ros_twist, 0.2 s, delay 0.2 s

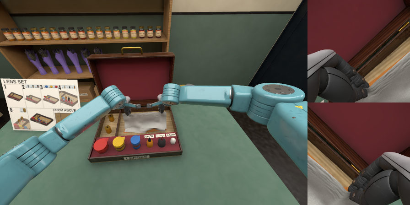R 577 -88 127, 0 0 -100, 100 0 0, 0, tips 14 41 122, 22 50 125, 8 52 127. L 576 94 126, 0 0 -100, -100 0 0, 0, tips 13 -43 123, 22 -51 126, 4 -55 123. Base. Head -5 42. Camera 131 -7 595, 74 -6 -67, -9 -100 0

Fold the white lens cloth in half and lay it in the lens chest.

right_twist: {linear: {x: 0.000, y: 0.001, z: -0.006}, angular: {x: 0.00, y: 0.00, z: 0.00}}
right_gripper: {position: 0.000}
right_thumb: {thumb_x: 0.000, thumb_y: 0.000, thumb_z: 0.000}
right_index: {index_x: 0.000, index_y: 0.000, index_z: 0.000}
right_middle: {middle_x: 0.000, middle_y: 0.000, middle_z: 0.000}
left_twist: {linear: {x: 0.000, y: -0.001, z: -0.006}, angular: {x: 0.00, y: 0.00, z: 0.00}}
left_gripper: {position: 0.000}
left_thumb: {thumb_x: 0.000, thumb_y: 0.000, thumb_z: 0.000}
left_index: {index_x: 0.000, index_y: 0.000, index_z: 0.000}
left_middle: {middle_x: 0.000, middle_y: 0.000, middle_z: 0.000}
cmd_vel: {linear: {x: 0.000, y: 0.000}, angular: {z: 0.00}}
head: {pan: 0.00, tilt: 0.00}
